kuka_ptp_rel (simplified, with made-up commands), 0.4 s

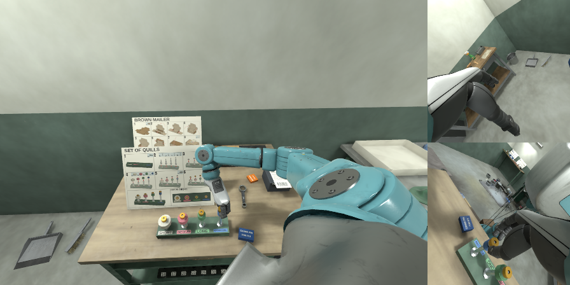R joints 36 54 -49 93 90 -105 -124, 307 -328 975, 0 0 -100, -91 41 0, 24, tips 15 27 125, 24 66 125, 7 66 125. L joints 37 120 -38 135 72 -56 71, 329 461 1231, 1 0 -100, -87 -50 -1, 96, tips 15 12 123, 21 -106 124, 4 -106 125. Torso joints 468. Base. Head -46 36. Camera 86 -63 1540, 56 -58 -59, -72 -70 0

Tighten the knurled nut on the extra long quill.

R: PTP_REL {A1 -0.35, A2 0.34, A3 0.34, A4 0.09, A5 0.37, A6 0.43, A7 0.51}
R: GRIP(12.9)
R: SET_thumb({thumb_x 0.0, thumb_y 6.3, thumb_z -0.9})
R: SET_index({index_x 0.0, index_y -4.0, index_z -0.9})
R: SET_middle({middle_x 0.0, middle_y -4.1, middle_z -0.9})
L: PTP_REL {A1 0.03, A2 0.05, A3 0.01, A4 0.09, A5 0.00, A6 -0.02, A7 0.05}
